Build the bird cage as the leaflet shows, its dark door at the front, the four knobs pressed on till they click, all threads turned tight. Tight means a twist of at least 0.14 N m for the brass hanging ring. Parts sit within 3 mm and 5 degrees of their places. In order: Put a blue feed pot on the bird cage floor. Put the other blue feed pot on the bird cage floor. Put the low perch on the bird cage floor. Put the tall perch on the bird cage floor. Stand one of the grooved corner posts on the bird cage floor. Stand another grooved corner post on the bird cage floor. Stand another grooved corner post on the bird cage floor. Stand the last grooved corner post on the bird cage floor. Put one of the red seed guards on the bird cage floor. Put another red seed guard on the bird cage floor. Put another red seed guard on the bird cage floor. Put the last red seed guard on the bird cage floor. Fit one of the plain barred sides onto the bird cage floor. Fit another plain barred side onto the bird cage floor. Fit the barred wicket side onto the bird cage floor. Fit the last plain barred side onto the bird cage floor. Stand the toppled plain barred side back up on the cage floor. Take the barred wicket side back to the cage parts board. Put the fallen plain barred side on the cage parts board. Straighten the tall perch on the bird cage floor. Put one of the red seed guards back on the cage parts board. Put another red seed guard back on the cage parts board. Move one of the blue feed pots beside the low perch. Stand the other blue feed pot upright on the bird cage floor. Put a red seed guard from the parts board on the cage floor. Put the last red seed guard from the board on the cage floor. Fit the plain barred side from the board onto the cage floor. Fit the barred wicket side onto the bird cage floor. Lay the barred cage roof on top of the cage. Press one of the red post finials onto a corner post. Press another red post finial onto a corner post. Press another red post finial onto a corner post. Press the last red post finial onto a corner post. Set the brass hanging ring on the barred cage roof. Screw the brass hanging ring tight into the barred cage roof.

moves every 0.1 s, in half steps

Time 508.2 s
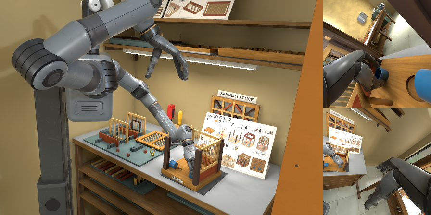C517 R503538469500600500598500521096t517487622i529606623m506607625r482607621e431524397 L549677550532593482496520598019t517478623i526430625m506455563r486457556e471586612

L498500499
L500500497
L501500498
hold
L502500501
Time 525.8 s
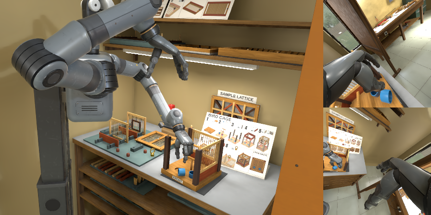C517 R503538469500600500598500521096t517487622i529606623m506607625r482607621e431524397 L531653542501598480443518580029t516485623i526422625m506456575r487459566e471562626

L488476486486476479500
L488478486487474480500
L488482486489474482500
L490488487490472483500
L492492491492468487500
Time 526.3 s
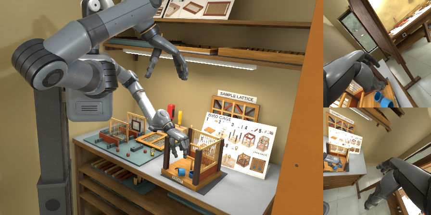C517 R503538469500600500598500521096t517487622i529606623m506607625r482607621e431524397 L529648538524593473429536561029t516485623i526422625m506456575r487459566e454575632

L493496492495466494500
L495500494496466499500
L494504495496466502500e492524491
L496506499496466502500e496522489
L496508499496466505500
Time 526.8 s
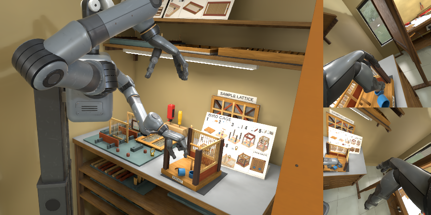C517 R503538469500600500598500521096t517487622i529606623m506607625r482607621e431524397 L528648537532592479414538533029t516485623i526422625m506456575r487459566e449583630

L497508500496466505500
L496510502495468506500
L496510502495468506500
L498510503495466506500
L499510502494466508500e499530477
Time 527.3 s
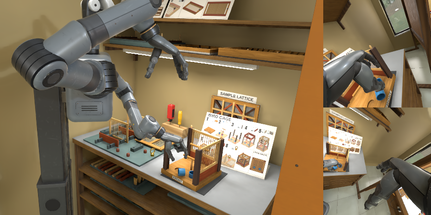C517 R503538469500600500598500521096t517487622i529606623m506607625r482607621e431524397 L527651538532593484406533502029t516485623i526422625m506456575r487459566e447591624

L499510502492468507500e501528476
L499510502494468505500e495530474
L498510503494466505500e494532471
L498510503492466504500
L498510503492468504500
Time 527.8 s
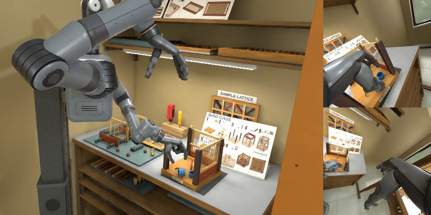C517 R503538469500600500598500521096t517487622i529606623m506607625r482607621e431524397 L527653539532594487408527470029t516485623i526422625m506456575r487459566e446600617

L498510503492468504500
L498510503490466503500
L498510506490466503500
L498510506490468503500e495522469
L498510503490468500500e497520470
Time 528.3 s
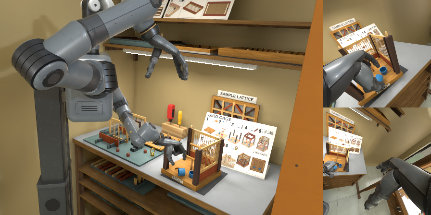C517 R503538469500600500598500521096t517487622i529606623m506607625r482607621e431524397 L526656540533594488422520441029t516485623i526422625m506456575r487459566e444607609

L498510503490468500500
L496510505490468500500
L498510506491466498500
L498510506491466498500
L498512506491468498500
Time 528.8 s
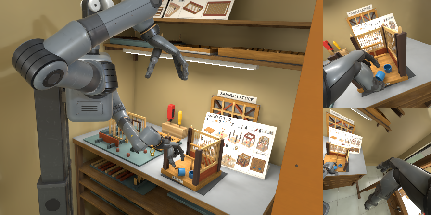C517 R503538469500600500598500521096t517487622i529606623m506607625r482607621e431524397 L526659542537592490444514418029t516485623i526422625m506456575r487459566e441613599

L498512506490468497500e497514468
L500510507491466496500e498512469
L500512507491466496500e495512466
L497514508491468496500e493512465
L497512508492468497500e495510466
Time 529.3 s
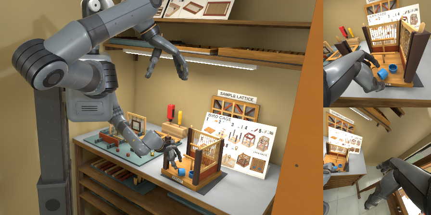C517 R503538469500600500598500521096t517487622i529606623m506607625r482607621e431524397 L526662544544590494473507404029t516485623i526422625m506456575r487459566e439617590

L498512509492466494500
L498512509493468492500e487512458
L500512510493468492500e481512451
L500514510492468494500
L498514509495470494500
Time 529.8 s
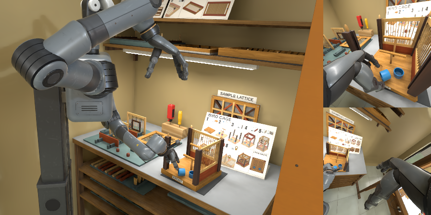C517 R503538469500600500598500521096t517487622i529606623m506607625r482607621e431524397 L526666547550587502504500400029t516485623i526422625m506456575r487459566e436619579

L498510509496476495500
L500508507498482496500
L501506506498486496500
L501504506498488496500
L499504504498490499500
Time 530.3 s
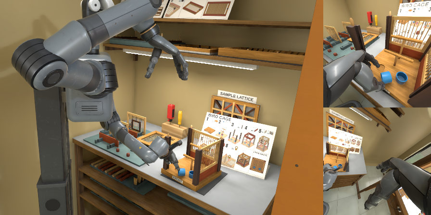C517 R503538469500600500598500521096t517487622i529606623m506607625r482607621e431524397 L526667549552585508520498402029t516485623i526422625m506456575r487459566e437620574

L499504502498492499500
L500502503498494499500
L500502503
hold
hold
hold
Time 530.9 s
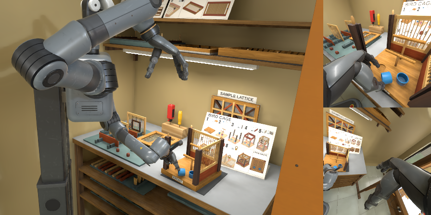C517 R503538469500600500598500521096t517487622i529606623m506607625r482607621e431524397 L526668549552585509523497403029t516485623i526422625m506456575r487459566e437620572

L506512499
L512524501501498498500
L513528502
L512524501500498500500
L509520502
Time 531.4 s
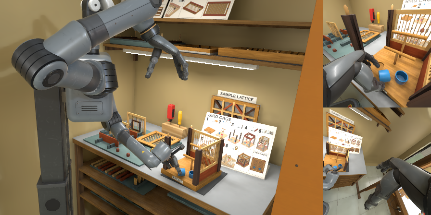C517 R503538469500600500598500521096t517487622i529606623m506607625r482607621e431524397 L529673549552584511524497403029t516485623i526422625m506456575r487459566e439619570

L508516503
L506514502
L507514500
hold
hold
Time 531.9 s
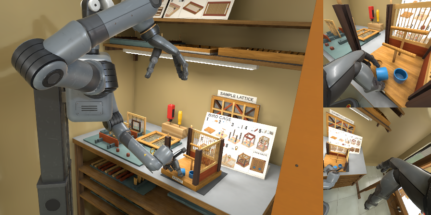C517 R503538469500600500598500521096t517487622i529606623m506607625r482607621e431524397 L530677550552584511524497403029t516485623i526422625m506456575r487459566e441619569

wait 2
Lt501498500i500503500
Lt500495500i499505500
hold
Lt500496500i500505500
Lt500497500i499505500
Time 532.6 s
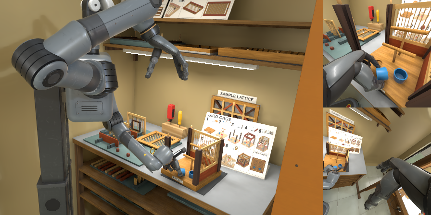C517 R503538469500600500598500521096t517487622i529606623m506607625r482607621e431524397 L530677550552584511524497403022t517481623i526428625m506456575r487459566e441619569

Lt500501500i500501500
Lt501489498i499511497m500500499r500500499
Lt502478495i498520494m500500497r500500497
Lt503470491i498528490
Lt504471491m500500497r500500497
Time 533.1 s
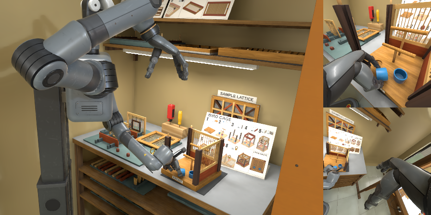C517 R503538469500600500598500521096t517487622i529606623m506607625r482607621e431524397 L530677550553584511524497403019t515478623i526430624m506456572r487459564e441619569

Lt505469491i498529489m500500497r500500497
Lt506467490i497531488m500500497
L499502502t506467489i497531487m500500497r500500497
L499500502m500500497
L500490500t507467489m500500497r500499497
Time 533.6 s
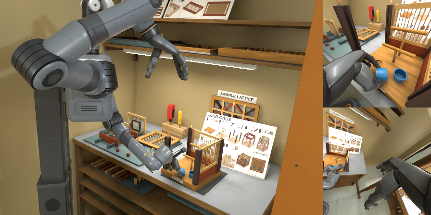C517 R503538469500600500598500521096t517487622i529606623m506607625r482607621e431524397 L530677550552584511524497403018t513478623i526431624m506456567r487459560e441619569

L500478500502502501500
L502480501506508505500m500500497r500499498
L503490502513512512500
L504496505517516518500e520496510
L504496505517518518500t509467489m500499499r500499499
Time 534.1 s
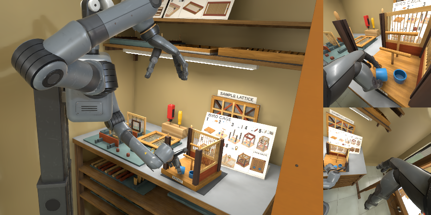C517 R503538469500600500598500521096t517487622i529606623m506607625r482607621e431524397 L531673551545588514514509401018t513478623i526431624m506456564r487458557e443618571

L504496505517518518500
L502496504517518518500
L501496506517518518500
L501496506517518518500
L502496504517518518500
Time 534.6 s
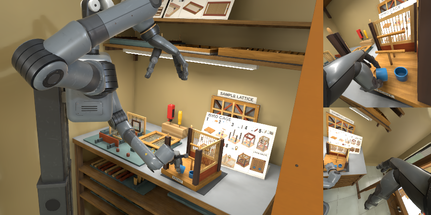C517 R503538469500600500598500521096t517487622i529606623m506607625r482607621e431524397 L531672552533592523494526404018t514478623i526431624m506455563r486457557e447617573

L502498504517518520500
L502498507517518520500t509467489
L502496507517518518500
L501498506517518518500
L501498506517518518500
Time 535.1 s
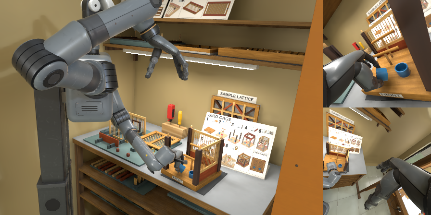C517 R503538469500600500598500521096t517487622i529606623m506607625r482607621e431524397 L531672554521592533472538412019t515478623i526431624m506455563r486457557e450616575

L501498506517518518500
L501498506517518518500
L501498506516518519500
L502498507516518519500e514492515
L501500506517520518500
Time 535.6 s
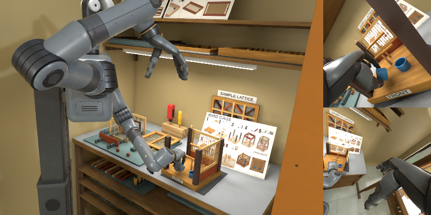C517 R503538469500600500598500521096t517487622i529606623m506607625r482607621e431524397 L531671556512588545450545426019t515478623i526431624m506455563r486457557e453615578

L501500506517520518500
L501500506516518519500
L501500506516518519500
L501500506517518518500
L501500506515518516500
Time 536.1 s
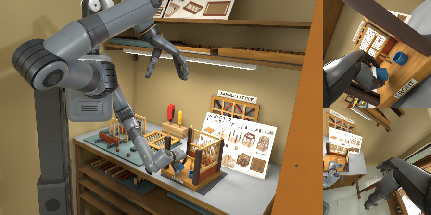C517 R503538469500600500598500521096t517487622i529606623m506607625r482607621e431524397 L531671558507581558431545444019t515478623i526431624m506455563r486457557e455613581

L501502508516520519500
L501502508516520519500
L501502508517518518500t509467488
L500502507517518518500
L501502506517518518500
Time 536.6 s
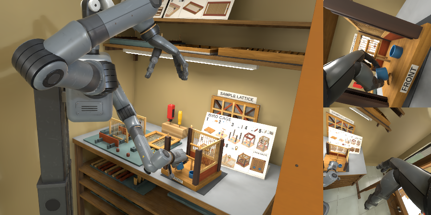C517 R503538469500600500598500521096t517487622i529606623m506607625r482607621e431524397 L531671561504572569415539465019t518478623i526430625m506455563r486457557e457612585

L501504506517518518500
L500504507516518519500e512490517
L498504509516518519500
L500504507517520518500
L501504508515518516500t505467488
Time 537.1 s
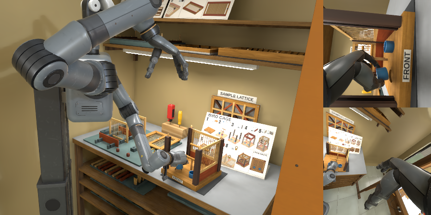C517 R503538469500600500598500521096t517487622i529606623m506607625r482607621e431524397 L531672563506561579405527487019t518478623i526430625m506455563r486457557e459609589

L500502507512514514500
L499502504510512513500
L500502503508510509500
L500500503507508508500
L499500502
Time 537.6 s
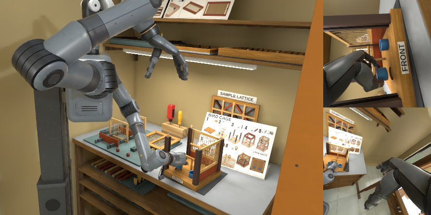C517 R503538469500600500598500521096t517487622i529606623m506607625r482607621e431524397 L531672564509554584402518498019t517478623i526430625m506455563r486457557e460608591

hold
hold
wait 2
L500508500
L500516500
L500514500
